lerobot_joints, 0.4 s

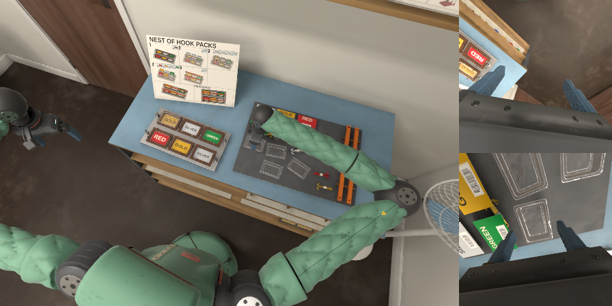R joints 104 52 -103 118 97 -85 -15, 673 -210 65, 0 0 -100, -98 18 0, 77. L joints 129 87 -93 130 116 -115 68, 445 470 291, 0 0 -100, -34 94 0, 110. Torso joints 466. Base. Camera 214 -148 1000, 37 5 -93, 17 -99 2
{"right_j1.pos": 104.4, "right_j2.pos": 52.0, "right_j3.pos": -102.5, "right_j4.pos": 118.4, "right_j5.pos": 96.7, "right_j6.pos": -84.6, "right_j7.pos": -14.6, "right_grip.pos": 70, "left_j1.pos": 128.6, "left_j2.pos": 87.3, "left_j3.pos": -92.5, "left_j4.pos": 130.2, "left_j5.pos": 116.1, "left_j6.pos": -115.2, "left_j7.pos": 68.5, "left_grip.pos": 100, "t1.pos": 465.7, "forward.pos": 0.0, "left.pos": 0.0, "turn_left.pos": 0.0}

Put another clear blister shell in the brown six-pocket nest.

{"right_j1.pos": 102.7, "right_j2.pos": 52.0, "right_j3.pos": -103.0, "right_j4.pos": 118.3, "right_j5.pos": 95.0, "right_j6.pos": -83.5, "right_j7.pos": -14.9, "right_grip.pos": 70, "left_j1.pos": 128.6, "left_j2.pos": 87.3, "left_j3.pos": -92.5, "left_j4.pos": 130.2, "left_j5.pos": 116.1, "left_j6.pos": -115.2, "left_j7.pos": 68.5, "left_grip.pos": 100, "t1.pos": 465.7, "forward.pos": 0.0, "left.pos": 0.0, "turn_left.pos": 0.0}
